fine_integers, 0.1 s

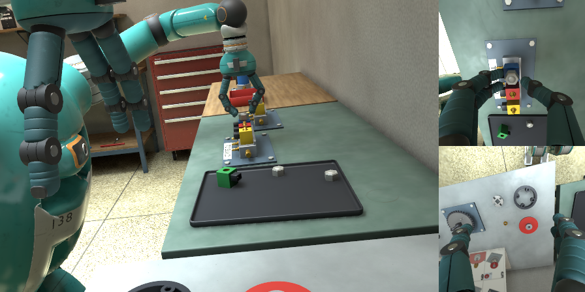R 408 -328 238, 0 0 -100, 0 100 0, 126, tips 0 -75 146, 12 74 147, -12 74 147. L 432 367 98, 0 0 -100, 100 5 0, 27, tips 0 23 145, 12 -22 146, -12 -21 147. Base. Camera 574 -616 317, -20 93 -30, 98 17 -13
40836,-32772,23821,7,31409,-2,12610,0,-7488,14559,1151,7362,14674,-1152,7362,14674,43235,36681,9804,21699,22707,38,2720,0,2280,14508,1152,-2173,14643,-1151,-2128,14657,0,0,0

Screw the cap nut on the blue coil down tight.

40840,-32771,23816,7,31410,-2,12610,0,-7487,14560,1152,7360,14675,-1152,7360,14675,43223,36704,9808,14966,27621,40,2755,0,2235,14504,1151,-2186,14639,-1152,-2074,14606,-8,21,0
